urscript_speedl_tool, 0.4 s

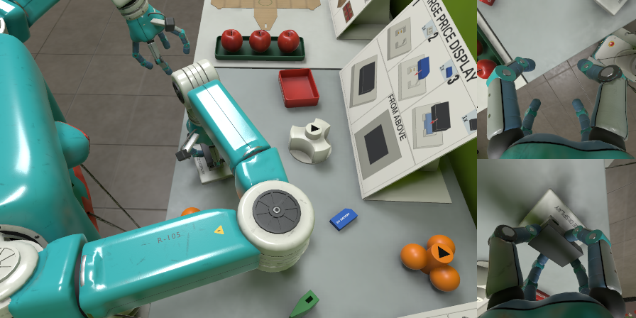R -67 617 477, 5 99 10, -32 -8 94, 61, tips 0 -37 121, 24 0 121, 0 38 123, -24 0 122. L -173 509 669, 32 95 6, 16 0 -99, 80, tips 0 46 124, 46 0 123, 0 -46 123, -46 0 123. Camera 667, -1 81 59, 100 1 0

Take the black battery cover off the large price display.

speedl(in_tool([-0.001, 0.000, -0.006, 0.00, 0.00, 0.00]), a=5) # right
rq_move(162) # right
set_thumb([0.000, 0.000, 0.000]) # right
set_index([0.000, 0.000, 0.000]) # right
set_middle([0.000, 0.000, 0.000]) # right
set_ring([0.000, 0.000, 0.000]) # right
speedl(in_tool([0.000, 0.000, 0.000, 0.00, 0.00, 0.00]), a=5) # left
rq_move(94) # left
set_thumb([0.000, 0.000, 0.000]) # left
set_index([0.000, 0.000, 0.000]) # left
set_middle([0.000, 0.000, 0.000]) # left
set_ring([0.000, 0.000, 0.000]) # left
